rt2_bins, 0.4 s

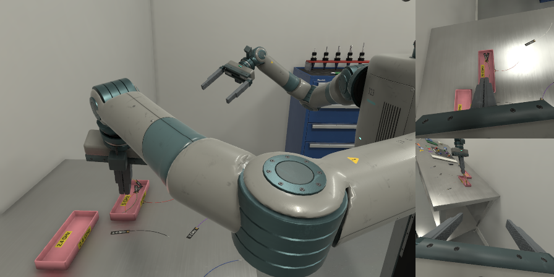R 530 -458 180, 67 56 -49, 72 -65 25, 128. L 741 99 71, 16 -41 -90, -99 -12 -12, 1. Camera 528 682 425, 3 -93 -36, -100 -3 0

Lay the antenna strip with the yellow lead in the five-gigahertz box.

0 128 128 128 128 128 128 0 129 133 103 163 144 166 246
